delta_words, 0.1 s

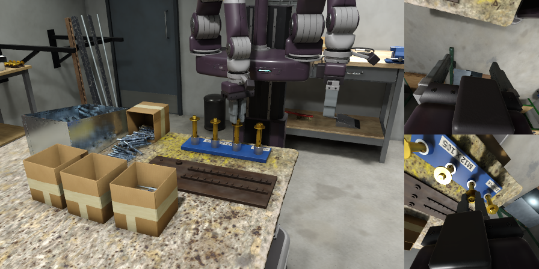R 107 379 1016, 0 100 -1, 89 0 46, 18. L 347 294 874, 0 100 0, 37 0 93, 94. Base. Camera 509, -1 39 92, 100 2 0

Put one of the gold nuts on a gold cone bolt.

R down 1 tipaway 0 open 11 L right 0 B500500500
